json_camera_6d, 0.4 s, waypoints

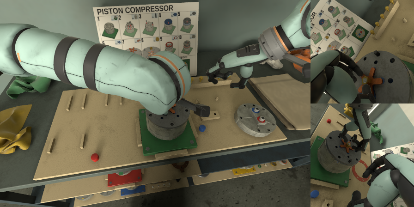R 176 -46 374, -1 63 78, -95 -25 19, 18, tips 14 18 90, 14 61 91, 5 37 63. L 32 8 406, -1 63 78, -16 77 -62, 10, tips 14 -23 90, 15 -56 91, 6 -37 62. Base. Head -1 37. Camera 461, 0 -63 -78
{"right": {"position": [0.176, -0.046, 0.374], "rotation": [-0.320, 0.738, -0.594, -0.947, -0.254, 0.195], "gripper": 0.018, "thumb": [0.014, 0.018, 0.090], "index": [0.014, 0.061, 0.091], "middle": [0.005, 0.037, 0.063]}, "left": {"position": [0.032, 0.008, 0.406], "rotation": [0.988, 0.125, -0.094, -0.157, 0.769, -0.620], "gripper": 0.010, "thumb": [0.014, -0.023, 0.090], "index": [0.015, -0.056, 0.091], "middle": [0.006, -0.037, 0.062]}, "base": [0.000, 0.000, 0.000], "head": [-0.017, 0.646]}

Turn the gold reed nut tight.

{"right": {"position": [0.175, -0.046, 0.374], "rotation": [-0.320, 0.738, -0.594, -0.947, -0.254, 0.195], "gripper": 0.018, "thumb": [0.014, 0.018, 0.090], "index": [0.014, 0.061, 0.091], "middle": [0.005, 0.037, 0.063]}, "left": {"position": [0.031, 0.010, 0.409], "rotation": [0.988, 0.126, -0.094, -0.157, 0.768, -0.621], "gripper": 0.011, "thumb": [0.014, -0.023, 0.090], "index": [0.015, -0.056, 0.091], "middle": [0.006, -0.037, 0.062]}, "base": [0.000, 0.000, 0.000], "head": [-0.017, 0.645]}
